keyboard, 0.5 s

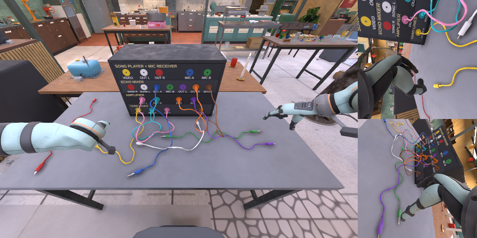R 370 327 304, 7 98 20, -84 -5 54, 55, tips 13 -8 104, 13 81 105, 5 37 63. L -323 403 298, -52 85 7, -5 5 -100, 10, tips 14 -23 91, 14 -55 92, 6 -37 62. Base. Head 0 35. Camera 520, 0 71 70, 100 0 0

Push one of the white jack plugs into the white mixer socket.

R> a11 r1 s2 i3 e17 l5 x23 thumb 0 8 -8 index 1 -17 -9 L> d67 f12 s12 e8 x8 thumb 1 -2 0 index 1 5 0
